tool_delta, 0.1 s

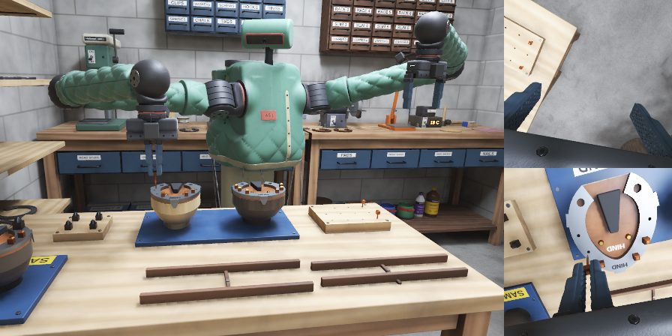R -223 211 820, 2 100 -5, 99 -2 16, 8. L 496 57 1061, 0 100 0, 90 0 43, 110. Base. Camera 1198, 1 24 97, 100 -2 0

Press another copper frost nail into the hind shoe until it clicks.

R500502500500500500492 L500500500 B500500500
